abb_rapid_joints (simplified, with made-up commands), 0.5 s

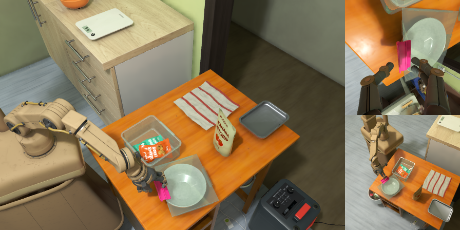R joints 49 51 71 9 52 -74, 400 -301 881, 37 -2 -93, 93 -5 37, 34, tips 0 -25 122, 10 24 123, -10 23 123. Torso joints 420. Camera 291 -746 1773, 24 61 -76, 93 -37 -1
MoveAbsJ [49.2,51.4,70.7,8.5,52.2,-74.3], v10, fine, tool0;
g_MoveTo 34.0;
Set_thumb [0.0,-24.8,122.2];
Set_index [9.7,23.7,123.4];
Set_middle [-9.7,23.5,123.2];
Set_torso [419.6];

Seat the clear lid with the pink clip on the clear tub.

MoveAbsJ [48.7,53.5,70.0,9.9,50.2,-74.2], v20, fine, tool0;
g_MoveTo 33.7;
Set_thumb [0.0,-25.2,122.5];
Set_index [9.7,23.6,123.5];
Set_middle [-9.7,23.5,123.6];
